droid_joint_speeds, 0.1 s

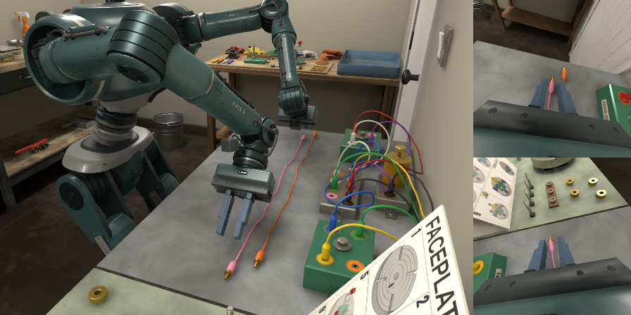R joints 105 24 -136 99 81 -97 -19, 448 -307 73, 1 -78 -62, -100 -1 0, 22. L joints 104 22 -136 96 82 -98 -18, 451 300 66, -1 79 -61, 100 1 0, 22. Torso joints 409. Base. Camera 657 -809 484, -33 84 -44, 93 36 0

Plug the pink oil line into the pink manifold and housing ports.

[-0.10, -0.03, -0.04, -0.08, -0.06, 0.05, -0.01, 0.80, -0.16, 0.12, 0.13, -0.04, -0.18, -0.08, -0.03, 0.80, -0.003, 0.000, 0.000, 0.00]
